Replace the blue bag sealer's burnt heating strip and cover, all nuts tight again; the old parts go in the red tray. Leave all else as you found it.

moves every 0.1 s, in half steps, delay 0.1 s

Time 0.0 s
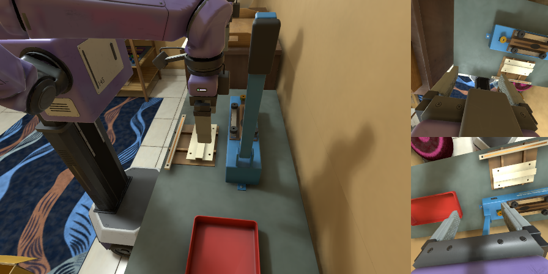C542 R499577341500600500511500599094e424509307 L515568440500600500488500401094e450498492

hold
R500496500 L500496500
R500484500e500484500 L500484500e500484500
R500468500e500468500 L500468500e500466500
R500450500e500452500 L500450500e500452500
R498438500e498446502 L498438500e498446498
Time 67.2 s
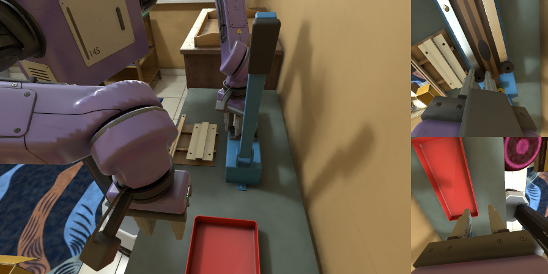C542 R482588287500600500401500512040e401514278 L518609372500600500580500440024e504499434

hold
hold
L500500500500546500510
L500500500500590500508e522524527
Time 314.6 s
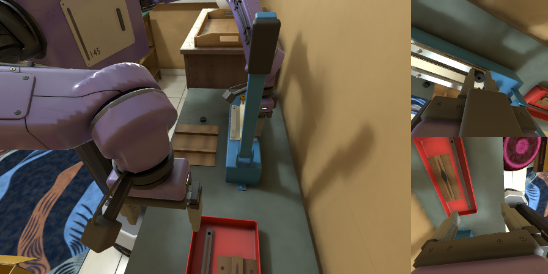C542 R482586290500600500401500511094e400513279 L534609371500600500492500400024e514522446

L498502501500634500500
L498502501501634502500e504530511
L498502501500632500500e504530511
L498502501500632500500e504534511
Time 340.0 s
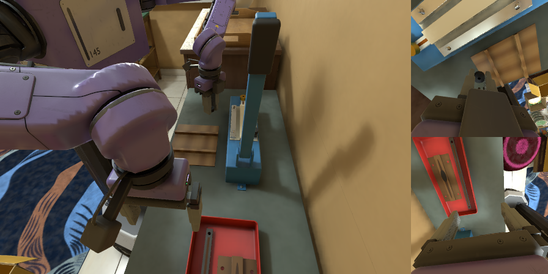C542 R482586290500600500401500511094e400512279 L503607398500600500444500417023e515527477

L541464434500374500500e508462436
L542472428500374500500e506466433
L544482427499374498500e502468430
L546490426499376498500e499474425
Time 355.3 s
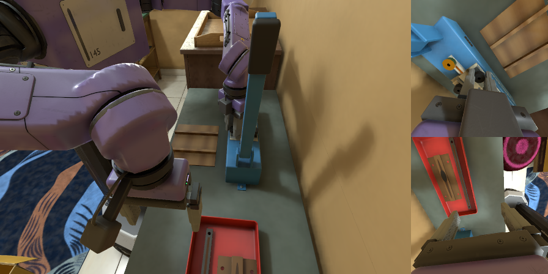C542 R482586290500600500401500511094e400513279 L518609372500600500458500591024e516537455

L501498502500632500500e497530506
L500498500500632500500
L500498500500632500500e496528505
L500498500500632500500
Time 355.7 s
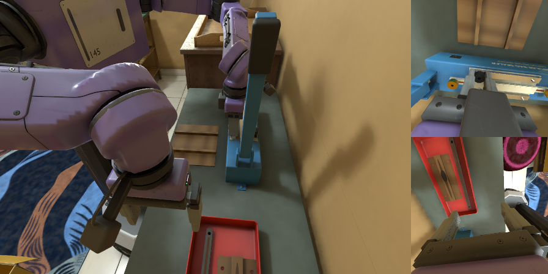C542 R482586290500600500401500511094e400513279 L518609372500600500537500593024e515542455

L500498500500634500500e495526507
L500498500500626500500
L500498500500588500500
L500498500500544500500
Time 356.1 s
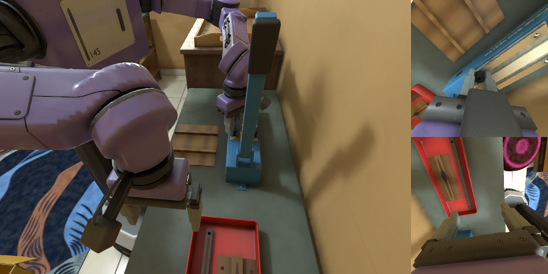C542 R482586290500600500401500511094e400513279 L518609372500600500590500544024e515546456

hold
hold
hold
L500498500500456500510e501496502
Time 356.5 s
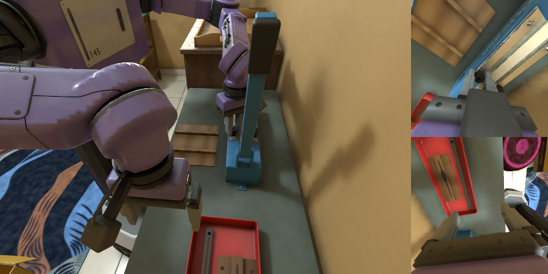C542 R482586290500600500401500511094e400513279 L518610372500600500592500539024e515546456

L500498500500410500508
L498500501500378500500e503482498
L498500501500370500500
L498500501500368500500e503478498
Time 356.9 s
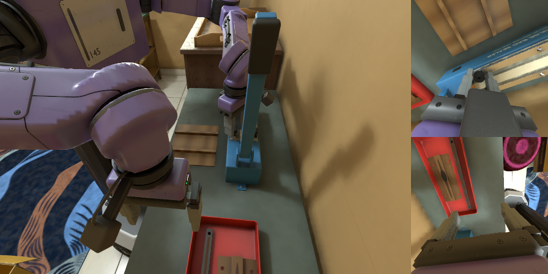C542 R482586290500600500401500511094e400513279 L518609372500600500552500585032e515543455

L501500502500368500500
L500500500500368500500e503480496
L500500500500368500500
L500500500500368500500e502480495
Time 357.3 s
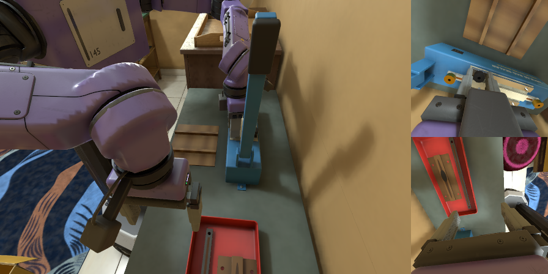C542 R482586290500600500401500511094e400513279 L518609372500600500475500597032e516538455

L500498500500368500500
L500500500500368500500e502472495
L500500500500368500500e501472490
L500500500501368502500
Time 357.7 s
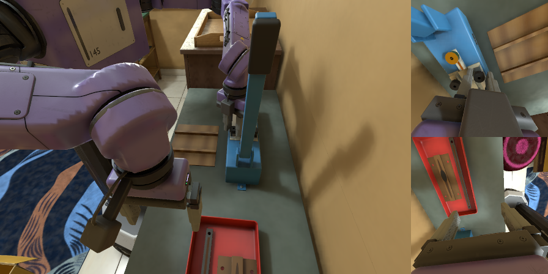C542 R482586290500600500401500511094e400513279 L518610372500600500413500549032e516534454

L500498500501368502500e501472493
L501498502500366500500
L500500500500366500500e499476494
L500500500500368500500
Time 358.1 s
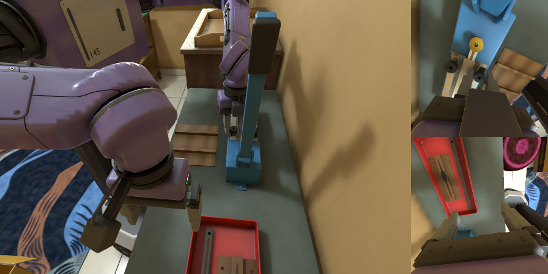C542 R482586290500600500401500511094e400513279 L518609372500600500405500470032e516528452

L500500500500368500500e497470490
L501500502500368500500e496466489
L498500501500368500500e495468487
L500498500500368500500e494468485
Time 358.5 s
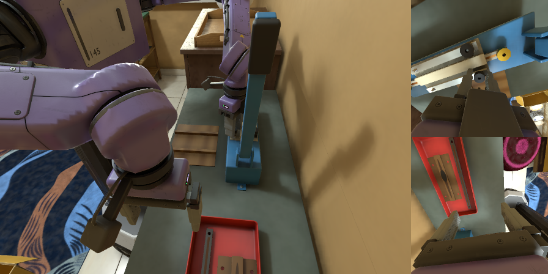C542 R482586290500600500401500511094e400513279 L518610372500600500455500410032e515523450

L500498500500368500500
L500500500500368500500e491464484
L500500500500368500500e491468484
L500500500500368500500
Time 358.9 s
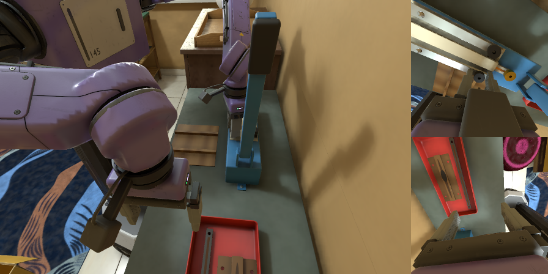C542 R482586290500600500401500511094e400513279 L518610372500600500534500406032e514517447

L500498500500382500468
L501498502500456500500
L501500502500542500500
L501500502500606500500e511528519
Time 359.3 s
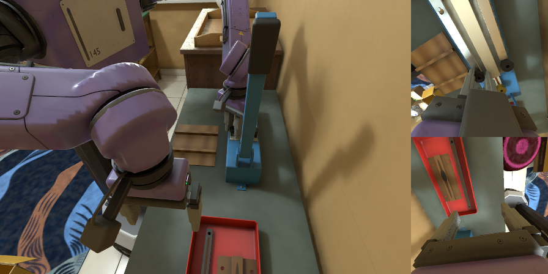C542 R481586290500600500401500511094e400513279 L518609372500600500564500424024e512512445

L501500502500628500500
L500500500500632500500e513542523
L500500500500632500500
L500500500500632500500e509538520
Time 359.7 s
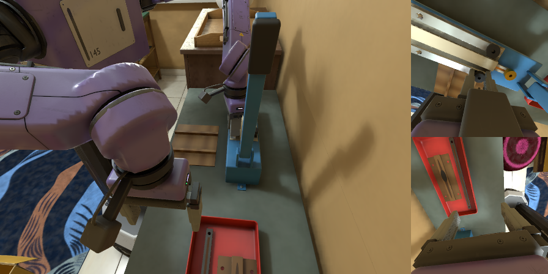C542 R482586290500600500401500511094e400513279 L518609372500600500491500400024e514519448

L500500500500632500500
L500500500500632500500e506536519
L500500500500632500500
L500500500500632500500e504536516
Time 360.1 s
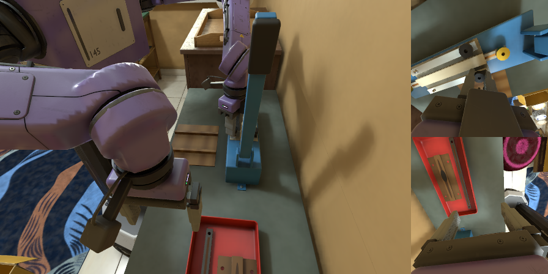C542 R482586290500600500401500511094e400513279 L518610372500600500422500437024e516525451

L500500500500632500500
L500500500500634500500e504532511
L500498500500634500500
L500498500500632500500e501532513
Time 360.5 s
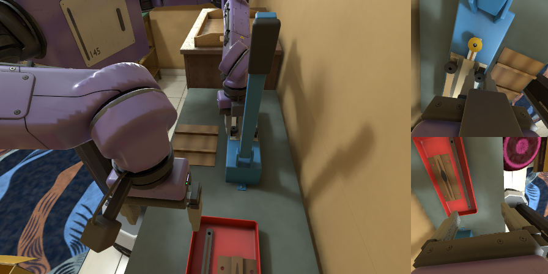C542 R482586290500600500401500511094e400513279 L518610372500600500401500513024e516530453

L500498500500632500500
L500498500500632500500e499532507
L500498500500632500500
L500498500500632500500e498528505
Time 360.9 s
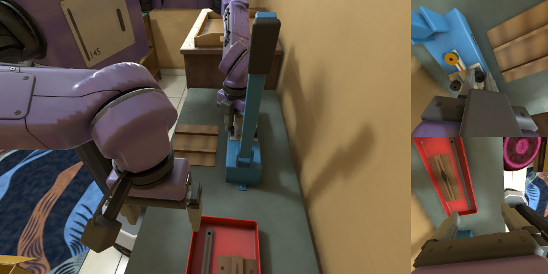C542 R482586290500600500401500511094e400513279 L518610372500600500441500581024e516536454

L498498501500632500500
L498498501500632500500e497530506
L498498501500626500500
L498498501500588500500
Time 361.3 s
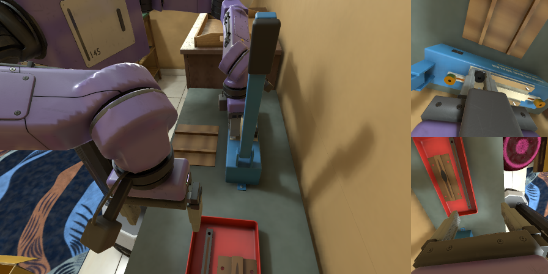C542 R482586290500600500401500511094e400513279 L518610372500600500516500599024e516540455

L498498501500546500500
hold
hold
hold
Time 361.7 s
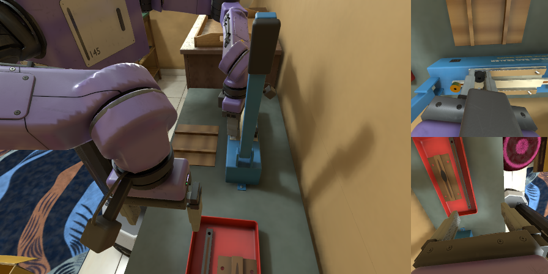C542 R482586290500600500401500511094e400513279 L518610372500600500535500594023e516541455

hold
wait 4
L498498501500538500500e499510498
L498498501500568500500
L498498501500564500500
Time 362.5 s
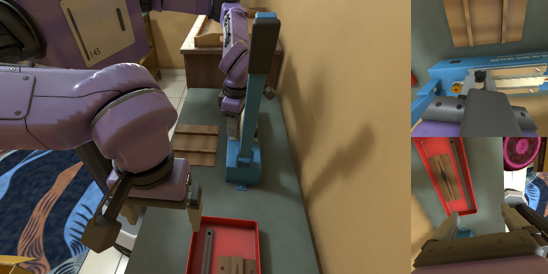C542 R482586290500600500401500511094e400513279 L518610372500600500550500587023e515542455

L498498501500536500500
L500498500500514500500
hold
hold
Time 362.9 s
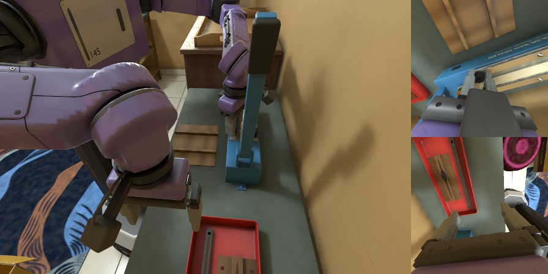C542 R482586290500600500401500511094e400513279 L518610372500600500562500578023e515542455

L500498500500504500510
hold
hold
hold
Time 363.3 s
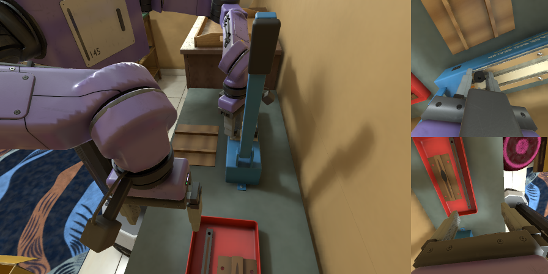C542 R482586290500600500401500511094e400513279 L518609372500600500563500577033e515542455

L498496501
L500472504e502492503
L504450511500494500500e504478516
L519450542500472500500e506472543
L533468575500444500500e504470576
